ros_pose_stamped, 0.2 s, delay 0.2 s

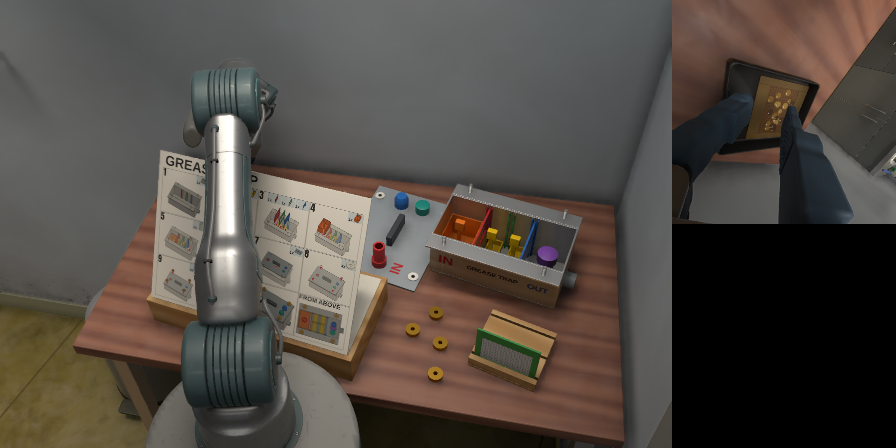R 712 7 87, 6 50 -87, 8 86 50, 36. Base. Camera -573 -78 1197, 69 -10 -72, -20 -98 -6
pose: {position: {x: 0.7120, y: 0.0071, z: 0.0874}, orientation: {x: 0.045, y: 0.965, z: 0.259, w: 0.018}}
gripper: {position: 0.0361}
base: {forward: 0.0000, left: 0.0000, turn_left: 0.000}

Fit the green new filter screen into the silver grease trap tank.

pose: {position: {x: 0.6788, y: -0.0231, z: 0.1604}, orientation: {x: -0.009, y: 0.970, z: 0.244, w: 0.001}}
gripper: {position: 0.0261}
